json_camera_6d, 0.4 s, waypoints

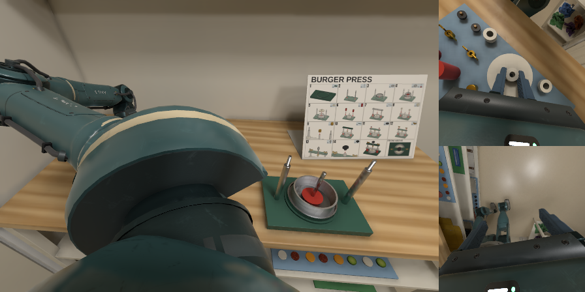R 350 341 -68, 0 77 64, 30 61 -74, 110. L -257 44 598, 26 96 8, -90 28 -34, 24. Base. Head 72 39. Camera 483, 0 -77 -64
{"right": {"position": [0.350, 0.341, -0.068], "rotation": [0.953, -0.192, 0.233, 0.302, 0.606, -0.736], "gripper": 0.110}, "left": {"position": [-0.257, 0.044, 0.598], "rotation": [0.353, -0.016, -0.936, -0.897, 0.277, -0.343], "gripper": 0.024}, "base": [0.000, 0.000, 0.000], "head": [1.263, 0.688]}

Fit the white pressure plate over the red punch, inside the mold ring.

{"right": {"position": [0.350, 0.341, -0.068], "rotation": [0.953, -0.192, 0.233, 0.302, 0.606, -0.736], "gripper": 0.110}, "left": {"position": [-0.247, -0.076, 0.497], "rotation": [0.342, -0.019, -0.939, -0.902, 0.275, -0.334], "gripper": 0.000}, "base": [0.000, 0.000, 0.000], "head": [1.263, 0.688]}
